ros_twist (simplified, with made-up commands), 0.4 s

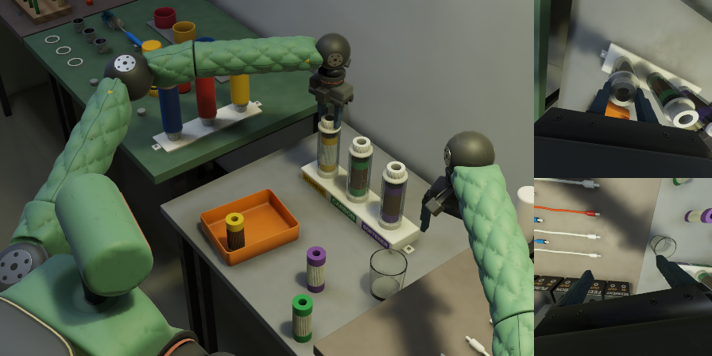R 591 -454 233, 0 0 -100, 0 100 0, 110. L 919 34 124, 0 0 -100, -12 -99 0, 40. Camera -467 -785 1292, 61 45 -65, 58 -81 -2

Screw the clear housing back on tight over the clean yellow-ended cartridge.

right_twist: {linear: {x: 0.000, y: 0.000, z: 0.000}, angular: {x: 0.00, y: 0.00, z: 0.00}}
right_gripper: {position: 0.110}
left_twist: {linear: {x: 0.000, y: -0.003, z: 0.000}, angular: {x: -0.02, y: 0.01, z: -0.91}}
left_gripper: {position: 0.030}
